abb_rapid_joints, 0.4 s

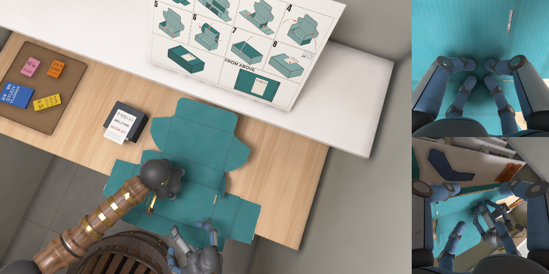R joints 74 -22 -29 112 33 -103 -105, 451 -234 92, 36 61 -71, 29 65 70, 103, tips 0 -63 180, 60 0 179, 0 60 179, -60 0 179. L joints -45 23 19 68 -8 -90 -15, 604 -94 21, 0 1 -100, -73 68 0, 31, tips 0 25 179, 25 -1 178, -1 -26 179, -26 0 179. Torso joints 564. Base. Camera 573 -261 1134, 21 8 -97, 35 -94 0
T_ROB_R: MoveAbsJ [74.4,-22.5,-29.2,112.5,33.4,-103.4,-105.3], vmax, fine, tool0;
T_ROB_R: g_MoveTo 103.4;
T_ROB_R: Set_thumb [0.0,-63.3,179.5];
T_ROB_R: Set_index [59.7,0.0,178.6];
T_ROB_R: Set_middle [0.0,59.7,178.6];
T_ROB_R: Set_ring [-59.8,0.2,178.8];
T_ROB_L: MoveAbsJ [-45.0,23.2,19.0,67.8,-7.6,-90.0,-15.4], vmax, fine, tool0;
T_ROB_L: g_MoveTo 31.1;
T_ROB_L: Set_thumb [0.0,25.1,178.5];
T_ROB_L: Set_index [25.4,-1.0,178.5];
T_ROB_L: Set_middle [-0.5,-25.6,178.5];
T_ROB_L: Set_ring [-25.6,-0.2,178.7];
Set_torso [563.8];
Set_base [0.0,0.0,0.0];

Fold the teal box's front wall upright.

T_ROB_R: MoveAbsJ [72.0,-20.7,-30.8,113.4,35.0,-101.9,-109.8], vmax, fine, tool0;
T_ROB_R: g_MoveTo 87.3;
T_ROB_R: Set_thumb [0.0,-55.1,178.5];
T_ROB_R: Set_index [60.0,0.0,178.7];
T_ROB_R: Set_middle [0.0,60.0,178.7];
T_ROB_R: Set_ring [-60.1,0.1,178.9];
T_ROB_L: MoveAbsJ [-45.0,23.0,19.0,66.4,-7.6,-88.4,-15.5], vmax, fine, tool0;
T_ROB_L: g_MoveTo 40.9;
T_ROB_L: Set_thumb [0.0,28.0,180.5];
T_ROB_L: Set_index [30.3,1.9,181.5];
T_ROB_L: Set_middle [2.4,-32.7,181.5];
T_ROB_L: Set_ring [-29.5,-2.7,180.7];
Set_base [0.1,0.1,0.0];
